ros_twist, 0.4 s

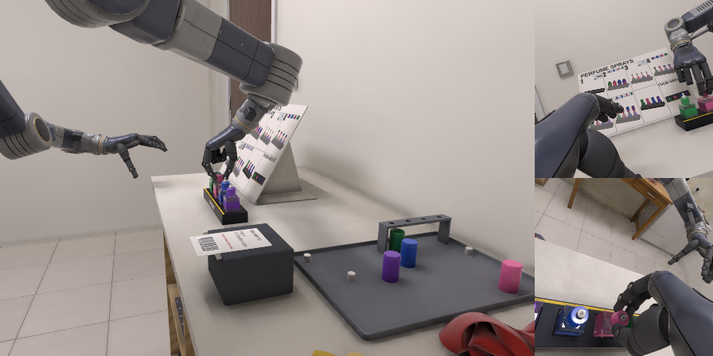R 555 -87 924, 0 0 -100, -36 93 0, 12, tips 15 35 123, 25 62 124, 6 62 124, -10 40 62, -21 40 56. L 604 199 929, 16 -73 -66, -57 48 -66, 96, tips 15 12 123, 21 -106 124, 4 -106 125, -13 -107 122, -28 -104 102. Base. Camera -263 -584 1149, 89 39 -24, 41 -91 1

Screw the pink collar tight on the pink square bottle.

right_twist: {linear: {x: -0.004, y: 0.002, z: -0.003}, angular: {x: -0.01, y: 0.00, z: -1.15}}
right_gripper: {position: 0.000}
right_thumb: {thumb_x: -0.003, thumb_y: -0.020, thumb_z: 0.015}
right_index: {index_x: 0.001, index_y: 0.009, index_z: 0.006}
right_middle: {middle_x: 0.001, middle_y: 0.006, middle_z: 0.006}
right_ring: {ring_x: 0.000, ring_y: 0.000, ring_z: -0.007}
right_little: {little_x: -0.002, little_y: 0.001, little_z: -0.006}
left_twist: {linear: {x: 0.000, y: 0.000, z: 0.000}, angular: {x: 0.00, y: 0.00, z: 0.00}}
left_gripper: {position: 0.096}
left_thumb: {thumb_x: 0.000, thumb_y: 0.000, thumb_z: 0.000}
left_index: {index_x: 0.000, index_y: 0.000, index_z: 0.000}
left_middle: {middle_x: 0.000, middle_y: 0.000, middle_z: 0.000}
left_ring: {ring_x: 0.000, ring_y: 0.000, ring_z: 0.000}
left_little: {little_x: 0.000, little_y: 0.000, little_z: 0.000}
cmd_vel: {linear: {x: 0.000, y: 0.000}, angular: {z: 0.000}}
